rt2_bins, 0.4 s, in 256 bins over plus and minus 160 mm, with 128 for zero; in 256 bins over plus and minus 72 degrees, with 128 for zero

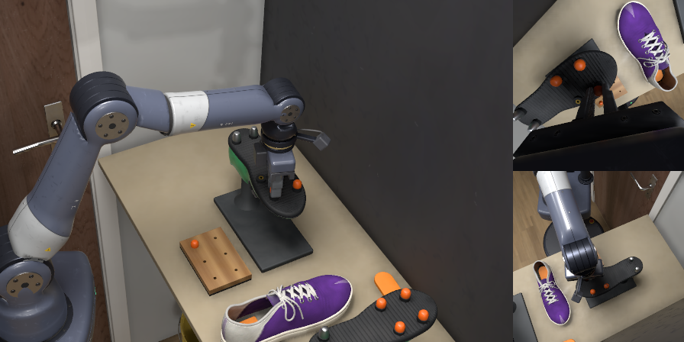R 549 171 217, 0 0 -100, 11 -99 0, 16. Camera 377 -1030 1442, 8 71 -70, 100 -7 4

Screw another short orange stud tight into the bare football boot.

0 128 128 125 128 128 97 255
